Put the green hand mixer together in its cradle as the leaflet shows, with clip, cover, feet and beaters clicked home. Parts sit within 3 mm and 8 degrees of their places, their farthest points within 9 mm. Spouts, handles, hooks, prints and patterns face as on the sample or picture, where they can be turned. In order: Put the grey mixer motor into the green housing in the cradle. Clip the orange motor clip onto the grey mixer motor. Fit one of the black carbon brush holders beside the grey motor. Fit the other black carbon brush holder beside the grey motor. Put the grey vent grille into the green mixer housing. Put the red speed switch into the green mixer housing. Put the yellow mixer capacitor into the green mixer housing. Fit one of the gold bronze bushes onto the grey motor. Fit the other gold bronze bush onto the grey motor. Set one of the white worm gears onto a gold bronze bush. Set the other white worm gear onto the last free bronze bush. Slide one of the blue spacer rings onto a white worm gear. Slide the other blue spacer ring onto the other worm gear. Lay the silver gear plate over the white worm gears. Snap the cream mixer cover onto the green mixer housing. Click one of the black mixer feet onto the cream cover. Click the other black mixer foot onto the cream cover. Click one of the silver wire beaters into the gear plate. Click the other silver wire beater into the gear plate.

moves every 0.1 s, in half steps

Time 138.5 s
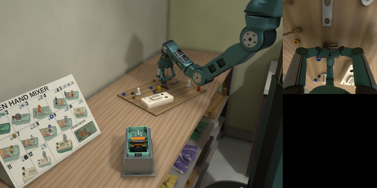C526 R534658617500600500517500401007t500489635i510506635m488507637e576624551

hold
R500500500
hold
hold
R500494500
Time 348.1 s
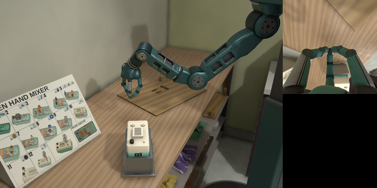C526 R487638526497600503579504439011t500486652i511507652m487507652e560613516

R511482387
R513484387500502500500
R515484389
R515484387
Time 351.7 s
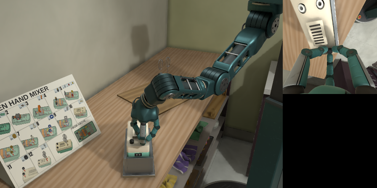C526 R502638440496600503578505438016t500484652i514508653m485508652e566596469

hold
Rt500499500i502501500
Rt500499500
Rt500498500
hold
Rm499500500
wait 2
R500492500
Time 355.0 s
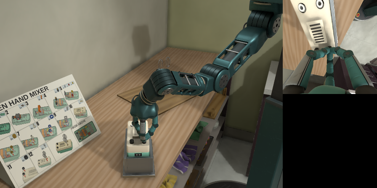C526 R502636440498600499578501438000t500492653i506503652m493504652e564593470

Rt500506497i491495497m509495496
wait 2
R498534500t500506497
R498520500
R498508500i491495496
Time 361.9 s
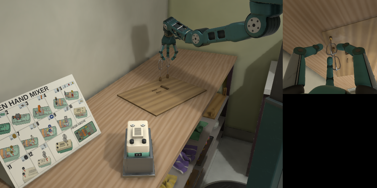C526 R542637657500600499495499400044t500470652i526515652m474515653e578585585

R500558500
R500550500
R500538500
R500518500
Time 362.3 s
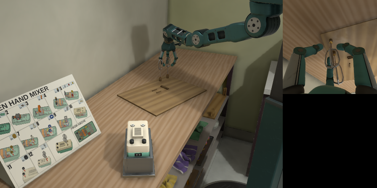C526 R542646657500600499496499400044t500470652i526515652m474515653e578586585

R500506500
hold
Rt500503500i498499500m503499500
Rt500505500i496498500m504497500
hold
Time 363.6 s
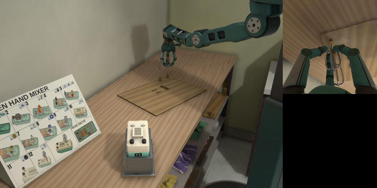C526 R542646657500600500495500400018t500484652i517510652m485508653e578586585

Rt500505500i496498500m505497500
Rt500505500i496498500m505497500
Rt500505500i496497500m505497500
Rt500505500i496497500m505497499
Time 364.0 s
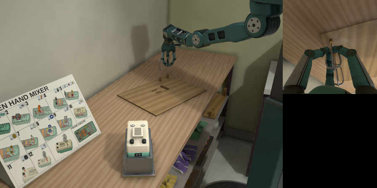C526 R542646657500600500495500400006t500490653i512507653m491505653e578586585

Rt500503500i495497500m501499499
Rt500503498i495497497m506496496
Rt500508494i488493492m514492491
Rt500513492i482490487m521488486
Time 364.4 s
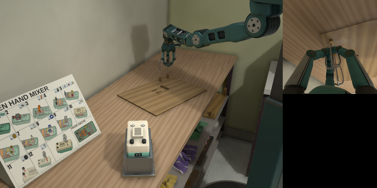C526 R542646657500600500495500400000t500495651i510506652m492504653e578586585

Rt500508495i487492491m516491490
R500498500t500505497
R500490500
R500480500
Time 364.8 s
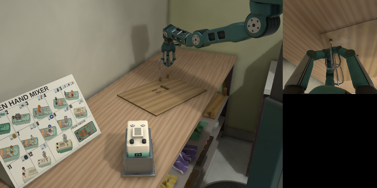C526 R542646657500600499495499400000t500497649i509505652m493504652e578586585

R500470500
R500464500
R500464500
R500474500
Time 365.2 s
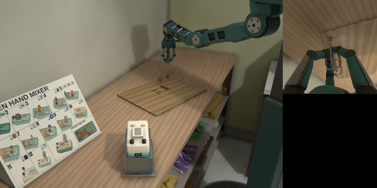C526 R542639657500600500495500400000t500497649i509505652m493504652e578586585

R500486500
hold
hold
hold
R500484502
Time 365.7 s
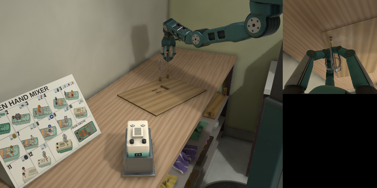C526 R542638657500600500495500400000t500497649i509505652m493504652e578585585

R500466502
R500440502
R500422500
R500400500
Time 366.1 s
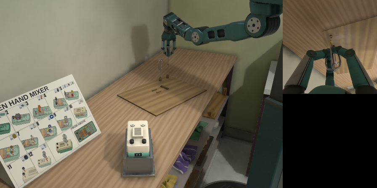C526 R542626657500600500495500400000t500497649i509505652m493504652e577582586

R498392496500500500500
R483398479500498500500t500504498i487493492m516492490
R463414456500494498500
R446442433500490498500t500505497i486493491m517491489
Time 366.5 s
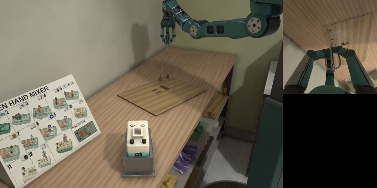C526 R539606653500600500497500400000t500497649i509505652m493504652e574574586

R436466416500488498500t500504498i487494492m516492490
R436484404500486498500t500505497i486493491m517491489
R440490402500486500500t500506496i484492489m519490487
R443496397498486500500t500508495i482491488m521489485
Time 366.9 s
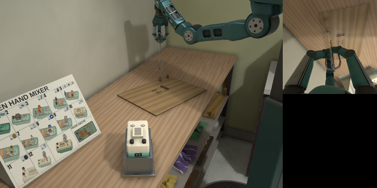C526 R526601634501600501507501400000t500497649i509505652m493504652e565580577

R447498397498486500500i481490487m522489484
R449498397498486500500t500506497i484492490m519491488
R451500395496486500500t500504498i486493491m517492489
R451500395496486500500i486494492m516492490
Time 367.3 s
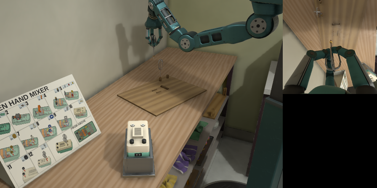C526 R515600613500600500517500401000t500498649i509505652m493504652e558586566

R451502395498486500500i486494492m517492490
R451502395498486500500i486494492m517492490
R451502395498486500500i486494492m517492490
R451502395498486500500i486494492m517492489
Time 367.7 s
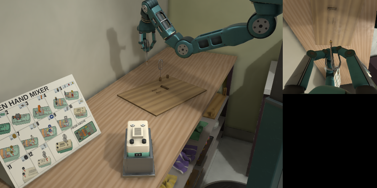C526 R505601591500600499527499404000t500497649i509505652m493504653e552589553

R451502395498486500500i486494492m517492489
R455502393498484500500i486494492m517492489
R459502392498484500500i486494492m517492489
R463504390498486500500i486494492m517492489
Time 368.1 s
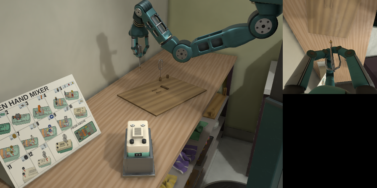C526 R495602568500600498537498407000t500497649i509505652m493504652e547589540

R465506390498486500500i486494492m517493489
R469506390498484500500i486494492m517493489
R473506390498484500500i486494492m517493489
R479506387500486500500i486494492m517493489
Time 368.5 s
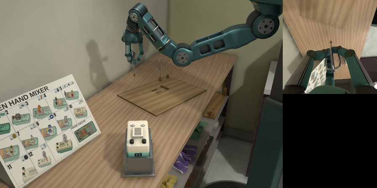C526 R488603545501600497547497412000t500497649i509505652m493504652e545589526

R481506385500486500500i486495492m517493489
R485508385498484500500i486495492m517493489
R487508385498484500500i486495492m517493489
R491510386498486500500i486495492m517493489
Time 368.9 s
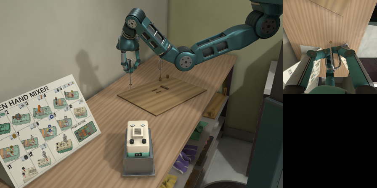C526 R485605521501600497556497417000t500497649i509505652m493504652e545589512

R495510386498486502500i486495492m518493489
R501510386498486502500t500503498i486495492m518493489
R505510385498486500500i486495492m518493489
R507512385498486500500i486495492m518493489
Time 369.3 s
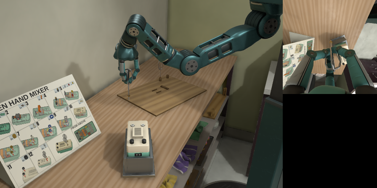C526 R485607497501600497564497424000t500497649i509505652m493504652e547588499

R511514385498486500500i486495492m518493489
R517516387498486500500i486495492m518493489
R519516393498486500500i486495492m518493489
R515520425500490500500i486495492m518493489
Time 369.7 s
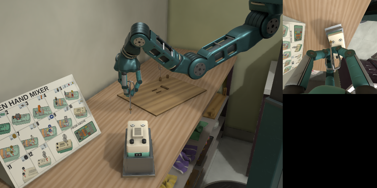C526 R488610473501600496572496431000t500497649i509505652m493504652e550587486

R510522461i486495492m518493489
R505524490i486495492m518493489
R502520498498500500500i486495492m518493489
R500512502i486495492m518493489
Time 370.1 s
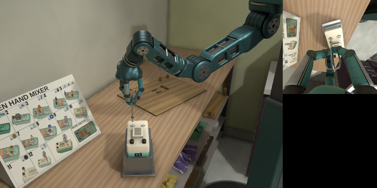C526 R489615468502600496573496432000t500497649i509505652m493504652e553589484

Ri486495492m518493489
Ri486495492m518493489
Ri486495492m518493489
R500500500i485495492m518493489
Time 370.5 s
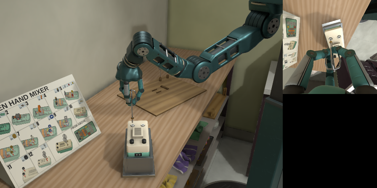C526 R489615468501600496573496432000t500497649i509505652m493504652e553589484

R500506500500498500500i485495492m518493489
R500512500i485495492m518493489
R500518500500498500500i485495492m518493489
R500518500t500503499i485495492m518493489
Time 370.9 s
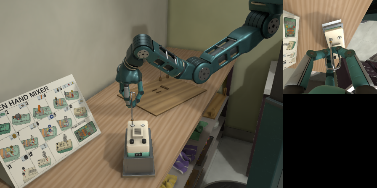C526 R489618468502600496574496433000t500497649i509505652m493504652e553591484

Ri485495492m518493489
Ri485495492m518493489
R502500500i485495491m519493488
Ri485495491m519493488
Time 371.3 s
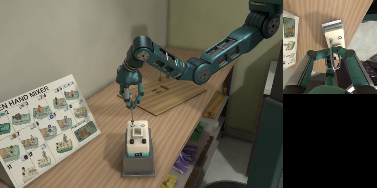C526 R489619468501600496574496433000t500497650i509505652m493504652e553591485

R500502500i485495491m519493488
R500512500i485495491m519493488
R500522502i485495491m519493488
R500532502t500504498i484495491m519493488
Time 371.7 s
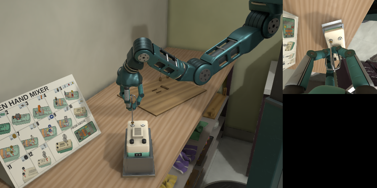C526 R489621468501600496574496433000t500497650i509505652m493504652e554592485

R500538500t500506497i483494490m521492487
R502542500t500507496i481493489m523491485
R502548500t500510494i482490488m520488486
R500542500
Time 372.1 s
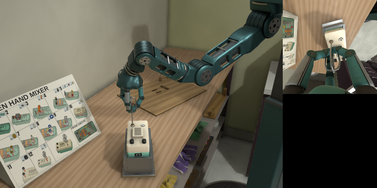C526 R489623468499600495574497433000t500497650i509505651m493504652e555594485

hold
hold
R500530500
R500518500
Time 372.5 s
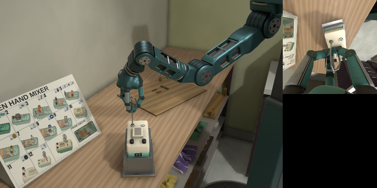C526 R489623468500600495574496433000t500497650i509505651m493504651e555594485

R500508500
R500498500t500507496i486492492m516491491
R500496500t500502498i495497497m506497497
Rt500499500i500500499m499500500
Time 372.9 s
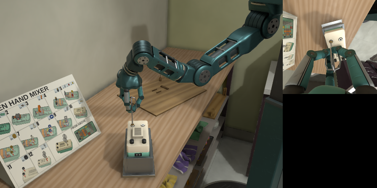C526 R489623468502600496574496433000t500497650i509505651m493504652e554593485

Ri501501499
Rt500498500i501501499m499501499
Rt500497500i502501500m498501499
Rt500491500i505503500m495503499
Rt500484502i511507501m489507500
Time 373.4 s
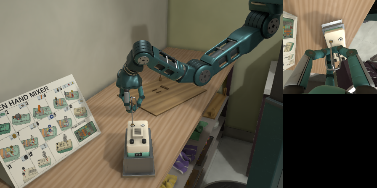C526 R489623468502600496574496433005t500493650i512507651m490506651e554593485

Rt500480502i515509501m483510500
Rt500483502i513508501m486508501
Ri507504501m492505501
Rt500495501i502501501
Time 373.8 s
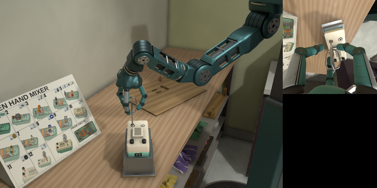C526 R489623468502600496574496433042t500472652i527515652m474515652e554593485

hold
hold
R500484500
R500466500
R500442500
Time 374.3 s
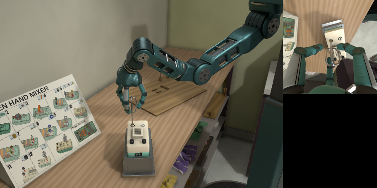C526 R489619468502600496574496433044t500470653i527515653m474515652e554591485

R500424502
R497410514500502500500
R492412535500504500500
R486438569500508500500
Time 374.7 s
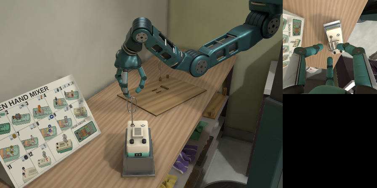C526 R488602471501600496573496432044t500470653i527515653m474515652e549582485

R480470599500514500500
R479492616502516498500
R483500615502516498500
R491504615502516500500
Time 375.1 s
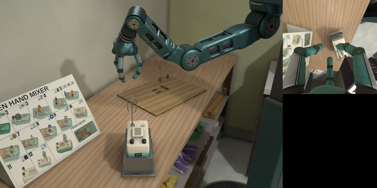C526 R484599493502600496566496425044t500470653i527515653m474515652e545581496

R497506614502516500500
R501506616502514500500
R505508616500514500500
R509508616500516500500
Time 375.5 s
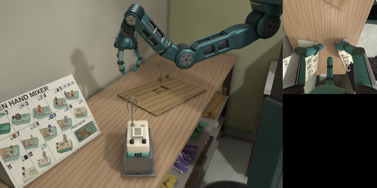C526 R484600517501600496557497418044t500470653i527515653m474515652e543585510

R515510615502516500500
R519510613502516500500
R523510613502516500500
R529512612502516500500
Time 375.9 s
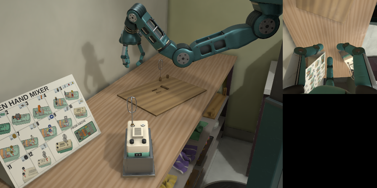C526 R488602541501600497547497412044t500470653i527515653m474515652e544588524

R531514610502516500500
R533514610502516500500
R535514610502516500500
R539514608502516500500
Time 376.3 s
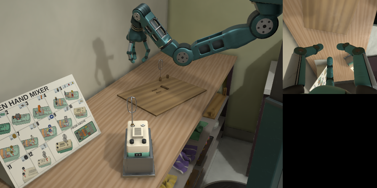C526 R494604561500600498538498407044t500470653i527515653m474515652e548592537

R541514608502516500500
R543516605502516500500
R543518605502516500500
R541518606502516500500
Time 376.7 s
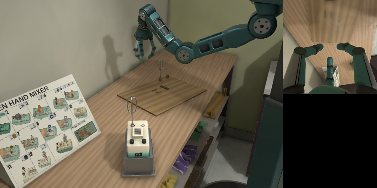C526 R503608587500600499526499403044t500470653i527515653m474515652e553594550

R541516608502516500500
R539516608502516500500
R539516610502516500500
R539518608502516500500
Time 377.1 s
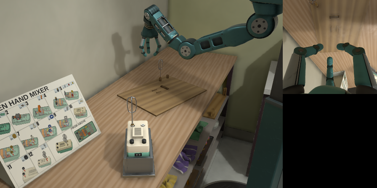C526 R512612609501600499514499401044t500470653i527515653m474515652e559592562

R541520606502514500500
R543520605502514500500
R547522603502514500500
R550526599502514502500
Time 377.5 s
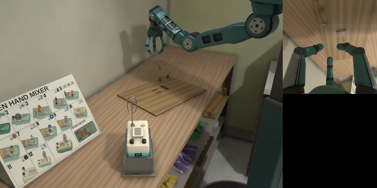C526 R521616631501600499504499400044t500470653i527515653m474515652e565586573

R554530591502514502500
R540534564502510502500
R522536533
R507536510
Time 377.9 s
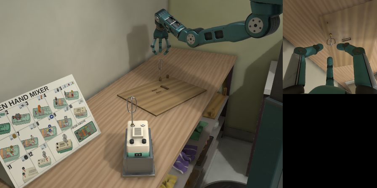C526 R529623645500600500497500400044t500470653i527515653m474515652e570584579

R500530500
R498518498500502500500
hold
hold
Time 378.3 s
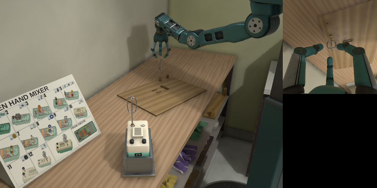C526 R529627645500600500496500400044t500470653i527515653m474515652e570585579

hold
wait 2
R500498500
hold
R500498500500502500500
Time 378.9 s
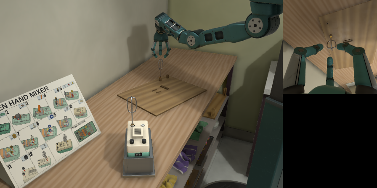C526 R529627645500600500496500400044t500470653i527515653m474515652e570585579

R502500500500506500500
R500500500500508500500
R500500500500510500500
R500500500500510500500
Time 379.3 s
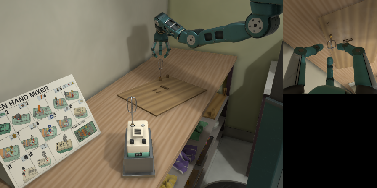C526 R529627645500600500492500400044t500470653i527515653m474515652e570584579

R502500500500510500500
R502500500500508500500
R502500500500508500500
hold
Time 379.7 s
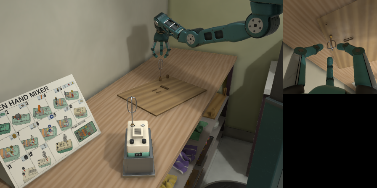C526 R530627645500600500484500401044t500470653i527515653m474515652e570583579

hold
hold
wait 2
R500514500
R500528500
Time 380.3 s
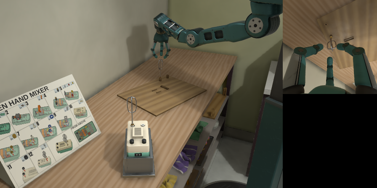C526 R530629645500600500484500401044t500470653i527515653m474515652e570583579

R500544498
R500550500
R500558500
R500558500
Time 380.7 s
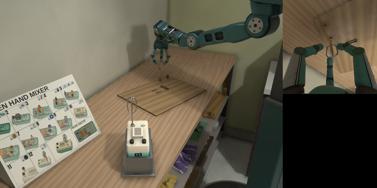C526 R530640645500600500484500401044t500470653i527515653m474515652e570586579

R500550500
R500538500
R500520500
hold
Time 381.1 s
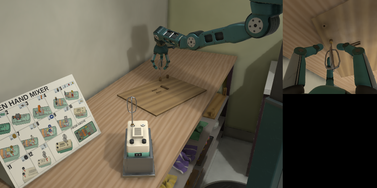C526 R530646645500600500484500401044t500470653i527515653m474515652e570587578

hold
Rt500503500i497498500m502499500
R500500500t500506500i495497500m504497500
hold
Rt500506500i495497500m504497500
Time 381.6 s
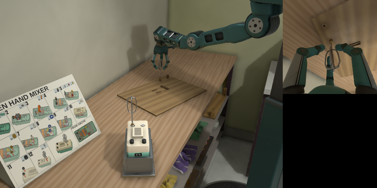C526 R530646645500600500484500401035t500475653i523513653m477513653e570587578

Rt500506500i495497500m504497500
Rt500505500i495497500m504497500
Rt500506500i495497500m504497500
Rt500505500i495497500m505497500
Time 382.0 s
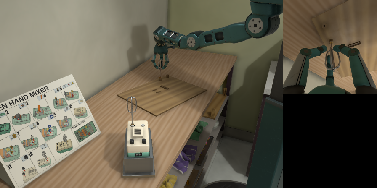C526 R530646645500600500484500401022t500483653i517510653m482510653e570587578

Rt500505500i495497500m505497500
Rt500506500i495497500m505497500
Rt500505500i495497500m505497500
Rt500506500i494497500m505497500
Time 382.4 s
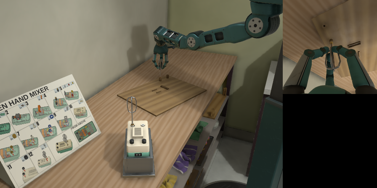C526 R529646645500600500484500401010t500488653i512507653m487508653e570587578

Rt500506500i494497500m505497500
Rt500506499i494497499m505497499
R500498500t500502499i496498498m503498498
R500492500t500506496i489494493m510494494
